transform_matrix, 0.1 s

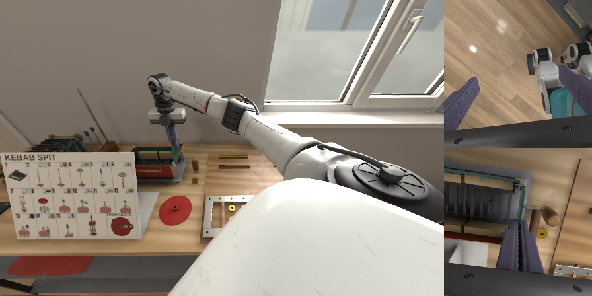R 612 -357 167, 0 0 -100, -79 -62 0, 2. L 248 279 365, 0 0 -100, 0 -100 0, 128. Base. Head -52 38. Camera 123 -68 561, 49 -62 -61, -79 -61 0
right matrix: 0.618 -0.787 0.000 0.612 -0.786 -0.618 -0.004 -0.357 0.003 0.002 -1.000 0.167; gripper: 0.002
left matrix: 1.000 0.000 0.001 0.248 0.000 -1.000 0.000 0.279 0.001 0.000 -1.000 0.365; gripper: 0.128
base: 0.000 0.000 0.000
head: -0.909 0.658

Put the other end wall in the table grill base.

right matrix: 0.617 -0.787 -0.001 0.612 -0.787 -0.617 -0.004 -0.357 0.003 0.003 -1.000 0.147; gripper: 0.000
